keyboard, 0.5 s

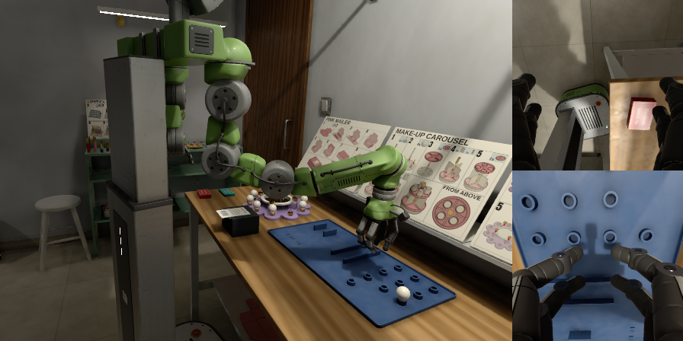R 368 434 852, -1 100 1, -90 0 -43, 28, tips 18 -22 146, 18 22 147, -18 22 147, -18 -22 146. L -395 388 1612, 0 100 0, 94 0 34, 126, tips 18 74 147, 18 -74 147, -18 -74 147, -18 74 147. Base. Camera 539, 1 25 97, 100 -4 0

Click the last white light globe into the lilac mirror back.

R> d31 f22 s105
